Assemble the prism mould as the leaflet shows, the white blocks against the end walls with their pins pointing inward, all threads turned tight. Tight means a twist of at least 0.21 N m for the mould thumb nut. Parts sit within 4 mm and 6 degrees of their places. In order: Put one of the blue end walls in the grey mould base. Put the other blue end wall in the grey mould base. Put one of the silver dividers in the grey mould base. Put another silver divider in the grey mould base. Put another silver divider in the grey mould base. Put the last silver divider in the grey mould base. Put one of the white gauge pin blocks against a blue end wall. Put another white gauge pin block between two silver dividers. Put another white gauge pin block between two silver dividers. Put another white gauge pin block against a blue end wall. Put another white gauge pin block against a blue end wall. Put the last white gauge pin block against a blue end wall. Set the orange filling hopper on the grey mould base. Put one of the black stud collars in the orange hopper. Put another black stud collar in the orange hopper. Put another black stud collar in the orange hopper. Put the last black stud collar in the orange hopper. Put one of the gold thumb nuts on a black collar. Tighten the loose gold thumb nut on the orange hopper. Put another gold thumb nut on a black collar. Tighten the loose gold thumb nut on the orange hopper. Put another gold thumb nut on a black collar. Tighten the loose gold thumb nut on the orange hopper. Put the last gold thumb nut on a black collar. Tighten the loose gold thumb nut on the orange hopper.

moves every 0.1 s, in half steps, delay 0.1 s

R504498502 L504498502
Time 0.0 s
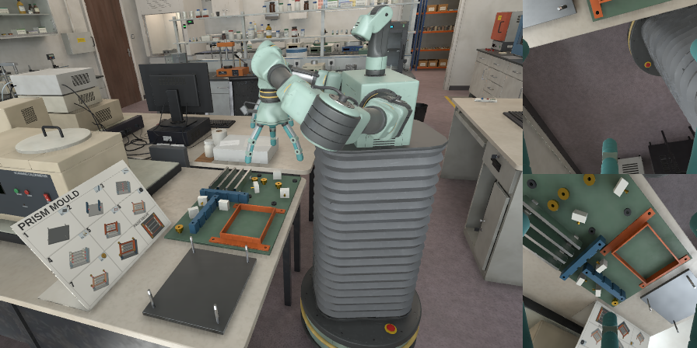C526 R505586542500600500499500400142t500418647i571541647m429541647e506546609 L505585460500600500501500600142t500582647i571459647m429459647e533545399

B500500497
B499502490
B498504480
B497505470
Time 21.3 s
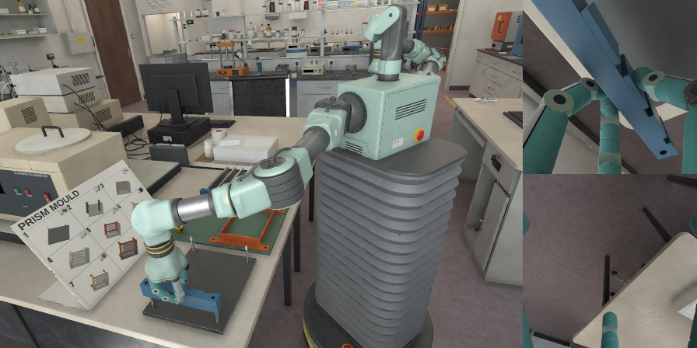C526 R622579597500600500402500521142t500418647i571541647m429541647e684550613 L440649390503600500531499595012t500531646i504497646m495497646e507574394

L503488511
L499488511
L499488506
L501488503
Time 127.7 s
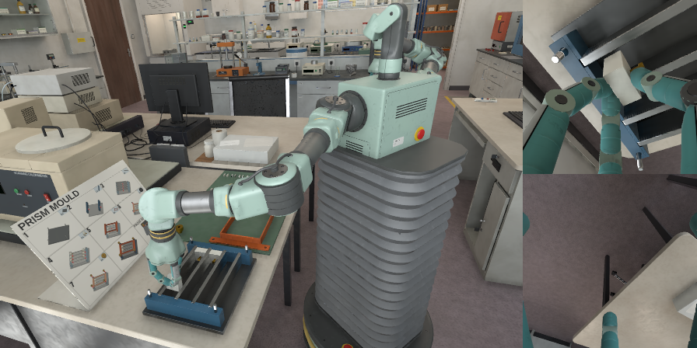C526 R622579597500600500402500521142t500418647i571541647m429541647e684550613 L433649404492600502529501596011t500529646i505498647m494498646e506578395

L495530502497500485500e460508525
L495538502
L498538499498500495500
L500528500
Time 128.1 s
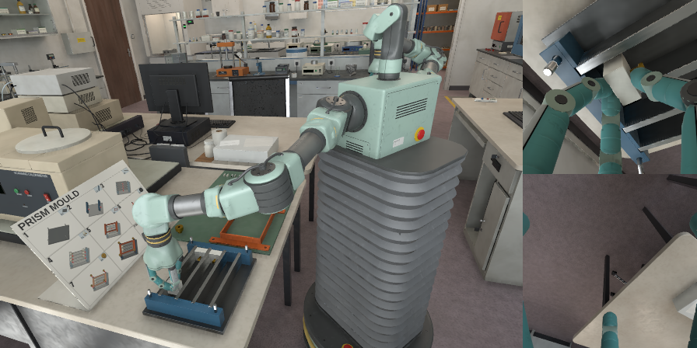C526 R622579597500600500402500521142t500418647i571541647m429541647e684550613 L432654404499600500529500596011t500529646i505498647m494498646e500579398

L503516499
L502506501
hold
hold
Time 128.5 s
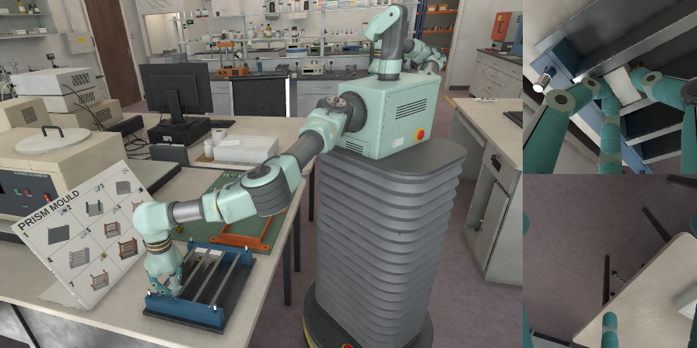C526 R622579597500600500402500521142t500418647i571541647m429541647e684550613 L431659404500600500529500596011t500529646i505498647m494498646e499581399

L503498499
hold
Lt500505500i497501497m502500498
Lt500508500i504497500m497497500
Lt500509500
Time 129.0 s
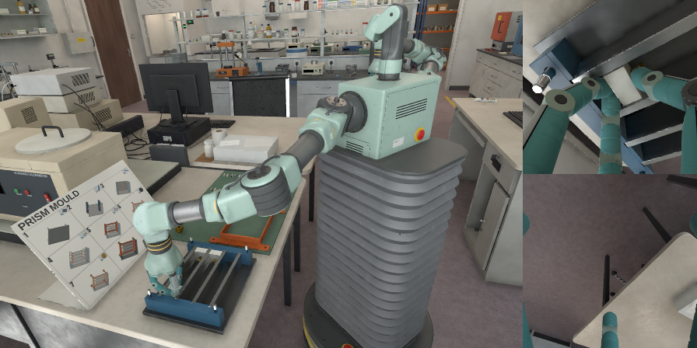C526 R622579597500600500402500521142t500418647i571541647m429541647e684550613 L431659404500600500529500596013t500531646i505498647m494498646e499581399

Lt500507500
Lt500501500m498498501
Lt500497500i503498501m497497502
Lt500495500i504497502m495497503
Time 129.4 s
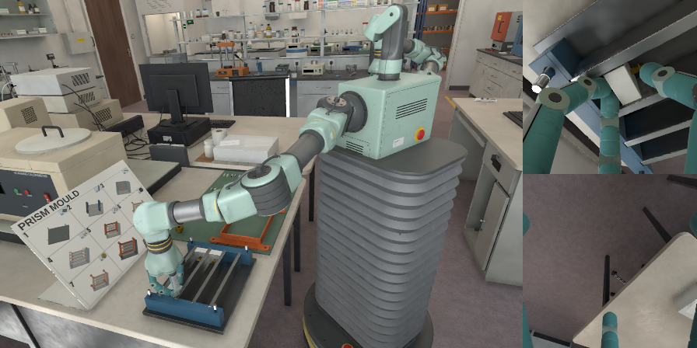C526 R622579597500600500402500521142t500418647i571541647m429541647e684550613 L432658404500600500529500596020t500538646i507496646m493496645e499581399

Li506496502m495496503
Li508496503m494496503
Li509496503m493497503
Lm492498503
Li510498503m491499503
Li509499503m490499503
Li509501503m489500503
Li508502502m488501503
Li507503502
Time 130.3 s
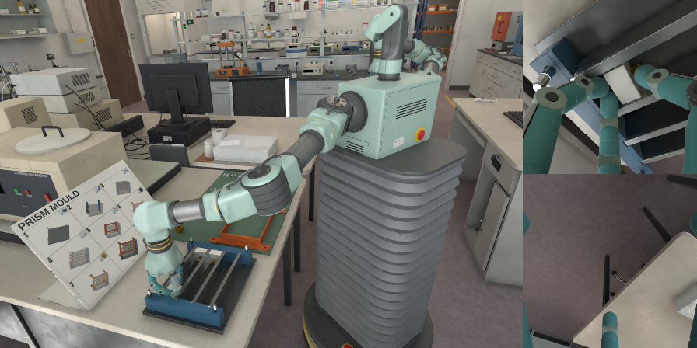C526 R622579597500600500402500521142t500418647i571541647m429541647e684550613 L431658404500600500529500596019t500534646i508495646m492495646e499581399

Li507503502
Li506502502
L504496502490500502500
L505490503470498507500i506499503m490498504
L506482505451498513500i506498503m491496504e500476496
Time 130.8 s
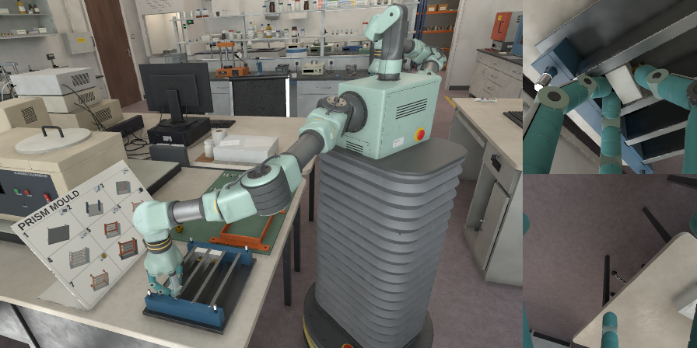C526 R622579597500600500402500521142t500418647i571541647m429541647e684550613 L431658404500600498529502596018t500534646i508497646m491497646e499581399

L507478508439498518500i505495503m495495503e487464503
L504478505446500517500i501495501m499495501e480460508
L499484493461500514500i497497499m504496499e479462510
L496492482478500509500i496500498m506501497e485476508
